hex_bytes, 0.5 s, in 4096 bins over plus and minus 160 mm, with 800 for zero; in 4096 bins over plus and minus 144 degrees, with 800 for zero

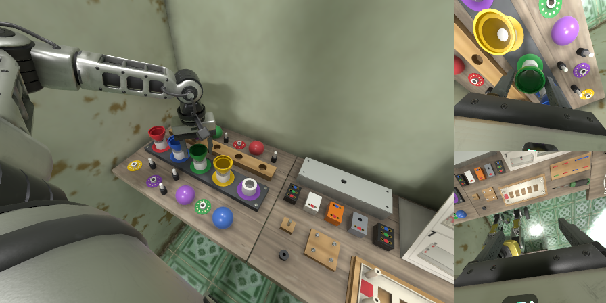R 379 102 -59, 0 100 0, 84 0 -55, 110. L -89 404 395, 0 100 0, -98 0 -21, 63. Base. Head 33 46. Camera 1314, 0 72 70, 100 0 0

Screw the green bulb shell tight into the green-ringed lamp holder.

8008008008008008000007FF7FD80880180173389D800800800800800
